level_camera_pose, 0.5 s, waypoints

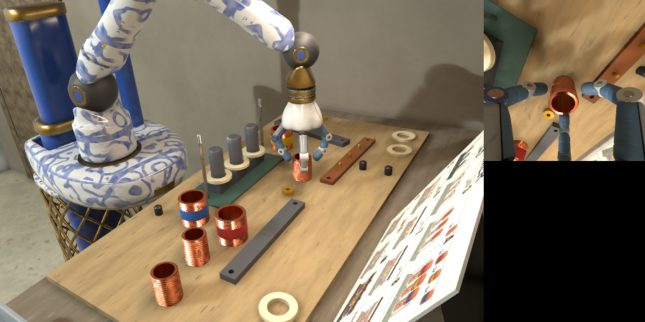R 101 443 831, 0 100 0, 82 0 -57, 57, tips 0 -37 138, 31 18 138, -31 18 138. Base. Camera 498, -4 46 89, 100 9 0
R525611458500600500582500443057t500500500i500500500m500500500 B500500500

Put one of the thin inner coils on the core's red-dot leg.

R525611458500600499582500443035t500512495i490494495m511494495
